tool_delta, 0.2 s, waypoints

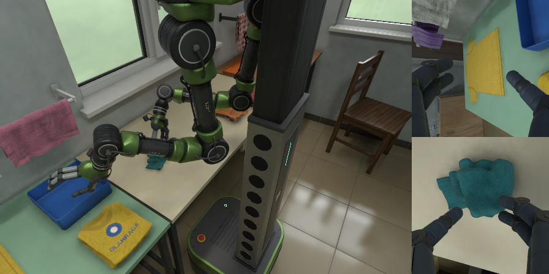R -239 748 904, -6 98 -17, 35 18 92, 47, tips 0 -32 146, 12 32 147, -12 31 147. L -455 592 501, -86 44 -24, 37 88 29, 70, tips 0 44 146, 12 -44 147, -12 -43 147. Base. Camera 979, -2 62 78, 100 3 0

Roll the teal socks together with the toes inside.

R501521501504500499501t500500500i500500500m500500500 L500500500500500500499t500500500i500500500m500500500
